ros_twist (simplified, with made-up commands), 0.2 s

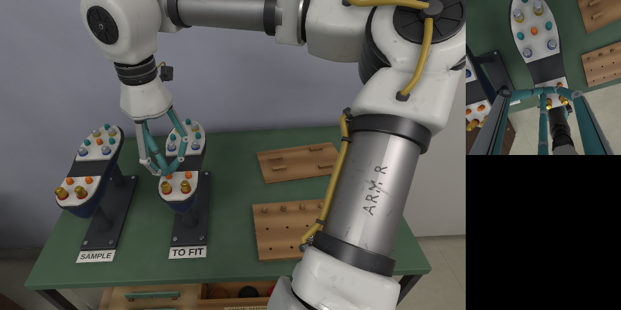R 501 -24 187, 0 1 -100, -74 -67 0, 0, tips 0 -7 200, 5 2 200, -4 2 199. Base. Camera 87 -177 590, 74 3 -67, -2 -100 -6

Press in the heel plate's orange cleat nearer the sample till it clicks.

twist: {linear: {x: 0.000, y: 0.000, z: -0.024}, angular: {x: 0.00, y: 0.00, z: 0.00}}
gripper: {position: 0.000}
thumb: {thumb_x: 0.000, thumb_y: 0.000, thumb_z: 0.000}
index: {index_x: 0.000, index_y: 0.000, index_z: 0.000}
middle: {middle_x: 0.000, middle_y: 0.000, middle_z: 0.000}
cmd_vel: {linear: {x: 0.000, y: 0.000}, angular: {z: 0.00}}
